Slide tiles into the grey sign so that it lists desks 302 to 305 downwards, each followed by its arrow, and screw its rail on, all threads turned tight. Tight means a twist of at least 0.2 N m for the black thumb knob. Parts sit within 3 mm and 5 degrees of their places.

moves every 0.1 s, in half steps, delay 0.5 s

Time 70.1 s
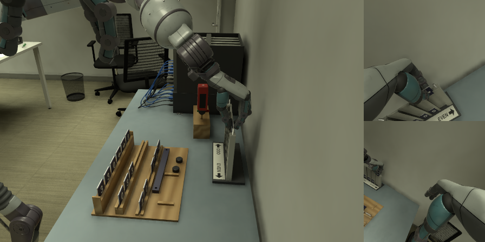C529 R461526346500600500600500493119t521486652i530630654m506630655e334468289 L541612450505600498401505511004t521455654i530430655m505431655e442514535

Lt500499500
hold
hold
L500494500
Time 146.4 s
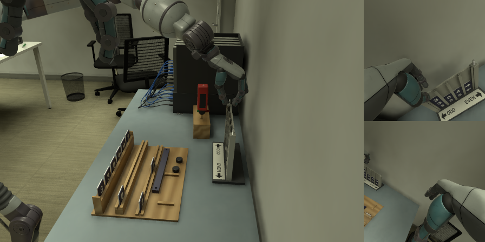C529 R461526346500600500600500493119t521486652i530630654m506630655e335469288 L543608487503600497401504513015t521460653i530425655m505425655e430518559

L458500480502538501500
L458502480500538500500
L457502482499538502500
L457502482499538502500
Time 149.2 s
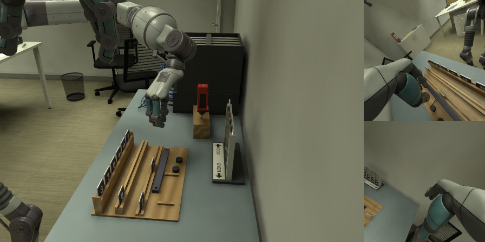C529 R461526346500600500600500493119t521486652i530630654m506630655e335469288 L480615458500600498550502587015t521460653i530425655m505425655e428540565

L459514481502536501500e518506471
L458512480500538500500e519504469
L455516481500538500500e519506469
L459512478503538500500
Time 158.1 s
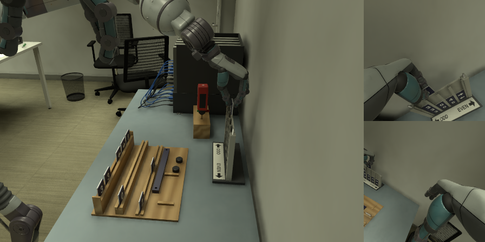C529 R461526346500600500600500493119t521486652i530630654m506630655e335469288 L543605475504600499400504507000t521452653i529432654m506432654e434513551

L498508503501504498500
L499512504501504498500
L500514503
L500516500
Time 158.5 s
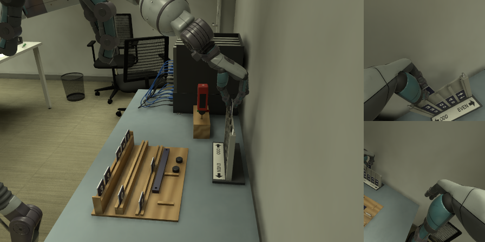C529 R461526346500600500600500493119t521486652i530630654m506630655e335469288 L543605475504600500400504507000t521452653i529432654m506432654e434513551

L500516500e502502497
L500516500e502502497
L500514500e502504497
L500512500
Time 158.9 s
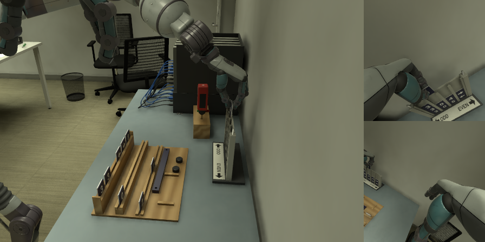C529 R461526346500600500600500493119t521486652i530630654m506630655e335469288 L543607475505600500401505509000t521452653i529432654m506432654e434514551

L500508500
hold
hold
hold
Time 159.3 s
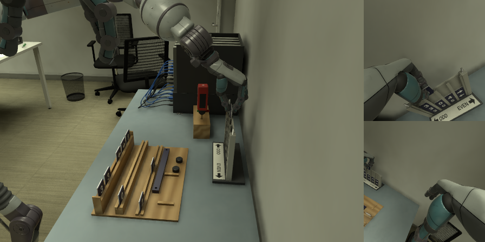C529 R461526346500600500600500493119t521486652i530630654m506630655e335469288 L543611475505600500401505509000t521452653i529432654m506432654e434515551

L500502500t501494498i500504498m500502499
Lt501500500i500501500m500501500
Lt500501500i500499500m500499500
hold
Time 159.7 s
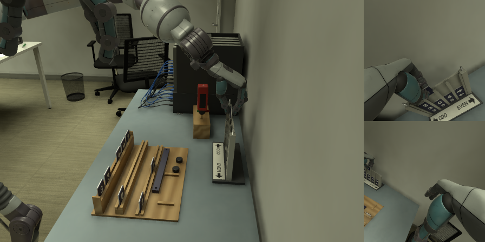C529 R461526346500600500600500493119t521486652i530630654m506630655e335468288 L543612475505600500401505509000t521452653i529432654m506432654e435516550

Lt500501500i500499500m500498500
Li500499500
Lt500505500i500494500m500495500
Li500495500
hold
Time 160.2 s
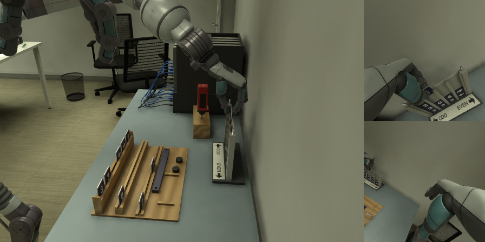C529 R461526346500600500600500493119t521486652i530630654m506630655e335468288 L543612475505600500401505509004t521454653i529431655m506431655e435516550

hold
hold
hold
L500494500
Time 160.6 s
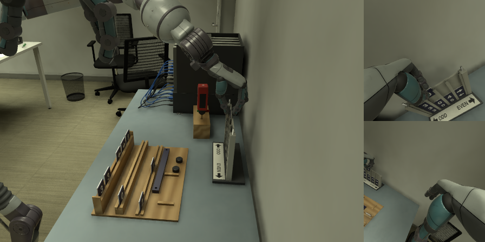C529 R461526346500600500600500493119t521486652i530630654m506630655e335468288 L543612475505600500401505509009t521457653i529427655m506427655e435516550

L500484500
L497474498500504500500
L487466494500512500500
L478468489500520500500
L466476486500528500500e484486523
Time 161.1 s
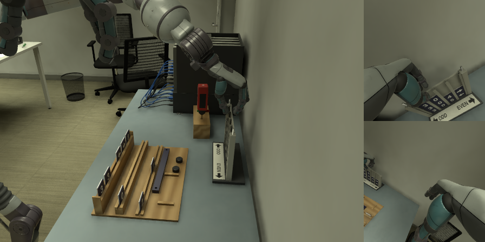C529 R461526346500600500600500493119t521486652i530630654m506630655e335469288 L543612475505600500401505509014t521459653i529425655m506425655e435516550

L459490481500534500500e485490521
L458496480502538501500e483496525
L459494481499538502500e483498525
L455504481500538503500
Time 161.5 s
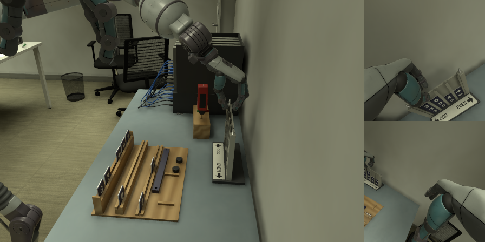C529 R461526346500600500600500493119t521486652i530630654m506630655e335469288 L541607474505600500401505515014t521459653i529425655m506425655e434514552

L459502481500538500500
L458500480500538500500
L458502480500538503500
L458502480500538503500
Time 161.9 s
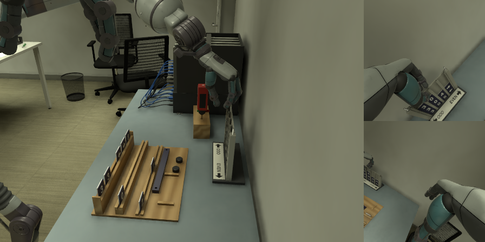C529 R461526346500600500600500493119t521486652i530630654m506630655e335469288 L531604469505600499410505543014t521459653i529425655m506425655e429512558

L456504479499540502500
L456506479499538502500e495528514
L458506480502538501500
L458506480502538501500
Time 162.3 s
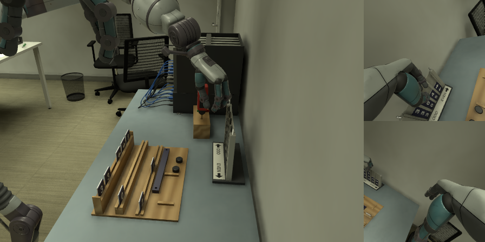C529 R461526346500600500600500493119t521486652i530630654m506630655e335469288 L524604466505600499423505564014t521459653i529425655m506425655e427514562

L458510480500538503500
L458512480500538503500
L458514480502538501500
L458514480502538501500e505526496
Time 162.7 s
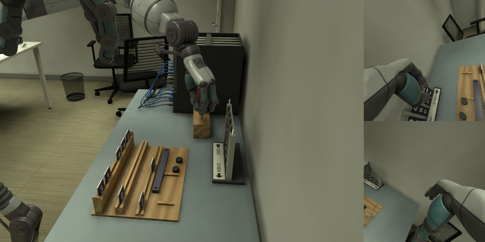C529 R461526346500600500600500493119t521486652i530630654m506630655e335469288 L513605461504600498447504585014t521459653i529425655m506425655e426520565

L458514480500538503500e509524491
L456514479500538503500e510524490
L456516479502538501500e512524486
L459514478502538501500e514522483
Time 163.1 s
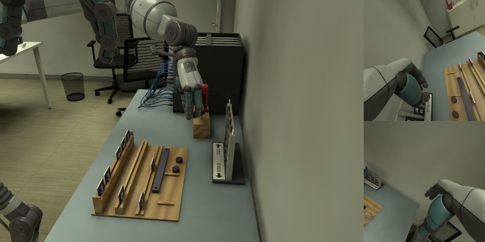C529 R461526346500600500600500493119t521486652i530630654m506630655e335469288 L504607456504600498473503596014t521459653i529425655m506425655e426528566

L459514478502538501500e514520480
L458516480502538501500e514518480
L459512478500538500500e515514479
L456518479500538503500e517516475
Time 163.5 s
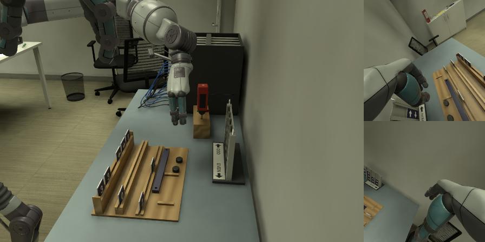C529 R461526346500600500600500493119t521486652i530630654m506630655e335469288 L495610452503600498501502600014t521459653i529425655m506425655e428533564

L459512478502538501500
L459512478502538501500
L456516479502538501500
L458516480502536501500
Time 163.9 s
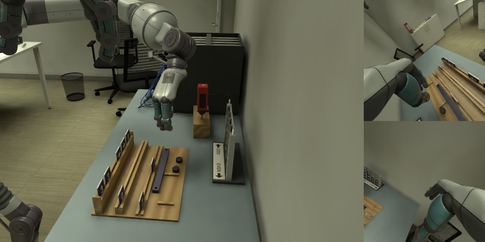C529 R461526346500600500600500493119t521486652i530630654m506630655e335469288 L485613447502600497530502595014t521459653i529425655m506425655e431537560

L459514478502536501500e520504468
L458514480502538501500e520502465
L458514480502538501500e519506462
L459512478503538500500e518506464
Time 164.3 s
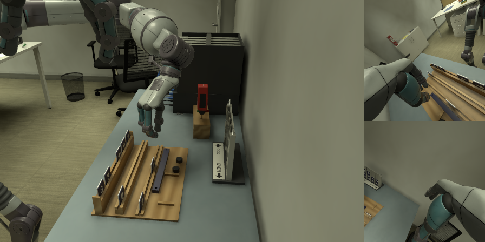C529 R461526346500600500600500493119t521486652i530630654m506630655e335469288 L477616443502600497553501585014t521459653i529425655m506425655e433539556

L456518479503538500500e520508461
L456516479502538501500e518508464
L459512478502538501500e518506461
L456514479502538501500e517506458
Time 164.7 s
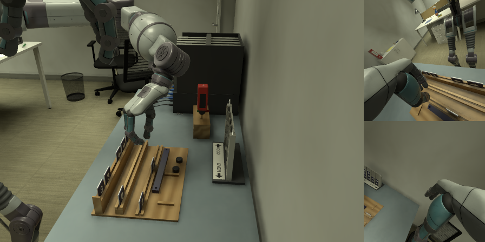C529 R461526346500600500600500493119t521486652i530630654m506630655e335469288 L468619439501600498574501567014t521459653i529425655m506425655e437541550

L456514479502538501500e517506455
L459514478503536500500e517506455
L459518478503536500500e517506455
L459520478502536501500e515508454
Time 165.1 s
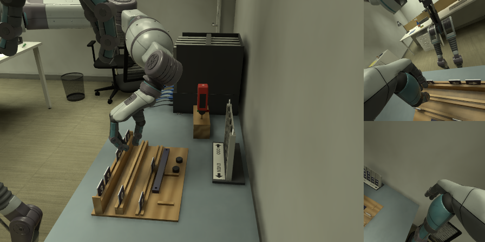C529 R461526346500600500600500493119t521486652i530630654m506630655e335469288 L458622434501600498592500540014t521459653i529425655m506425655e442543540

L462526481502534501500e513512458
L469532485500528500500e509516462
L477536491500518500500e507518473
L492528494500508500500
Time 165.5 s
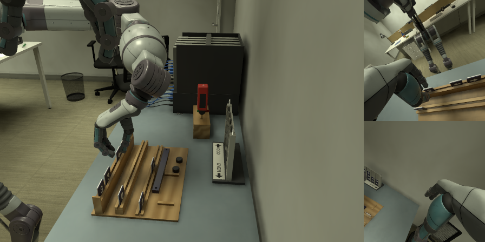C529 R461526346500600500600500493119t521486652i530630654m506630655e335469288 L449626430500600500599500514014t521459653i529425655m506425655e445544531

L498520499
hold
hold
hold
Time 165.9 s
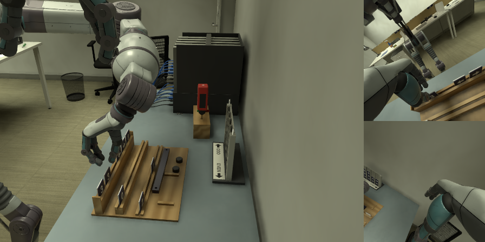C529 R461526346500600500600500493119t521486652i530630654m506630655e335469288 L442631427500600500600500494014t521459653i529425655m506425655e447547525

L500506500
L500514500
L500526500
L500534500
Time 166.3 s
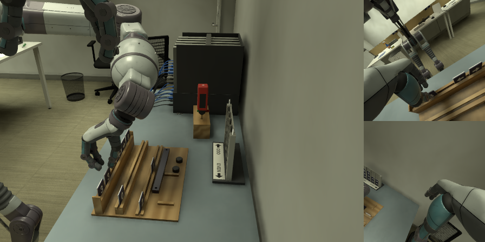C529 R461526346500600500600500493119t521486652i530630654m506630655e335469288 L442635426500600500600500492014t521459653i529425655m506425655e448549523

L499532502
L500522500t500498500i500502500m500502500
L500512500t500495500i500506500m500505500e501500496
L500506500
L500502500t500495500i500506500m500505500
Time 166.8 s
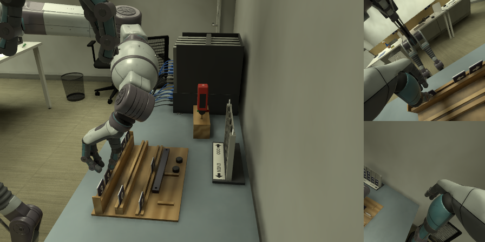C529 R461526346500600500600500493119t521486652i530630654m506630655e335469288 L442639426500600500600500492014t521459653i529425655m506425655e447552522

Lt500496500i500506500m500505500
Lt500501500m500505500
Lt500497499i500503499m500501499
L500500500t501490497i500505497m500501498
